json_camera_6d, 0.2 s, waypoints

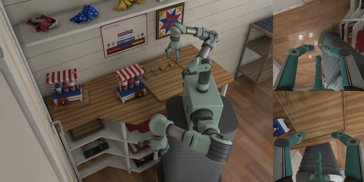R 290 -262 1891, 5 73 68, 96 17 -25, 80, tips 0 -48 147, 41 24 146, -41 24 147. L 110 323 1284, 5 73 68, -70 -46 55, 30, tips 0 23 147, 20 -11 146, -20 -12 147. Base. Camera 1395, -4 -73 -68
{"right": {"position": [0.290, -0.262, 1.891], "rotation": [0.293, -0.661, 0.691, 0.955, 0.167, -0.245], "gripper": 0.080, "thumb": [0.000, -0.048, 0.147], "index": [0.041, 0.024, 0.146], "middle": [-0.041, 0.024, 0.147]}, "left": {"position": [0.110, 0.323, 1.284], "rotation": [-0.715, 0.500, -0.489, -0.698, -0.465, 0.546], "gripper": 0.030, "thumb": [0.000, 0.023, 0.147], "index": [0.020, -0.011, 0.146], "middle": [-0.020, -0.012, 0.147]}, "base": [0.000, 0.000, 0.000]}

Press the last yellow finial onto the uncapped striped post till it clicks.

{"right": {"position": [0.331, -0.290, 1.915], "rotation": [0.292, -0.666, 0.687, 0.955, 0.167, -0.245], "gripper": 0.080, "thumb": [0.000, -0.048, 0.147], "index": [0.042, 0.024, 0.146], "middle": [-0.041, 0.024, 0.147]}, "left": {"position": [0.110, 0.323, 1.284], "rotation": [-0.715, 0.500, -0.488, -0.698, -0.465, 0.545], "gripper": 0.030, "thumb": [0.000, 0.023, 0.147], "index": [0.020, -0.011, 0.147], "middle": [-0.020, -0.012, 0.147]}, "base": [0.000, 0.000, 0.000]}
